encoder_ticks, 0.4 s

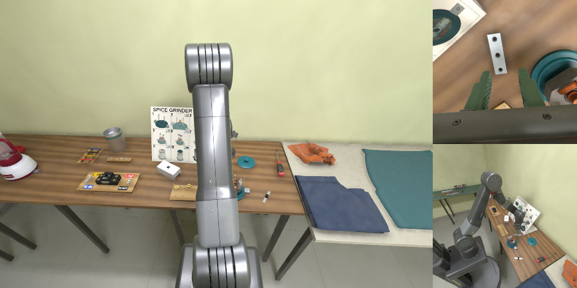R joints -8 45 93 0 42 -137, 535 -3 79, -1 0 -100, -57 -82 1, 35. Torso joints 487. Base. Camera -83 3 738, 76 3 -65, 4 -100 0
1962,2561,3111,2046,2524,484,35,487,0,0,2048

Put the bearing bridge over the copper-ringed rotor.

1959,2608,3087,2045,2498,444,35,487,0,0,2048
